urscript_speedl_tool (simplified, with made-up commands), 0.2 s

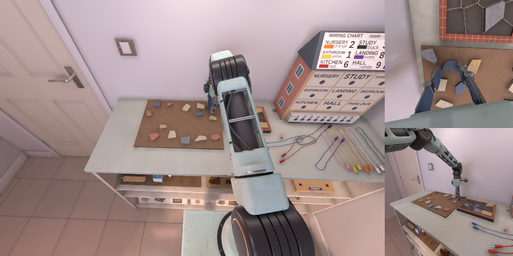R 111 672 693, -1 100 0, 27 0 -96, 46. Base. Camera 706, 0 78 62, 100 0 0

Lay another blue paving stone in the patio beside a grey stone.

speedl(in_tool([0.010, 0.018, -0.090, 0.00, 0.00, -0.17]), a=5)
rq_move(180)
set_base([0.000, 0.000, 0.00])
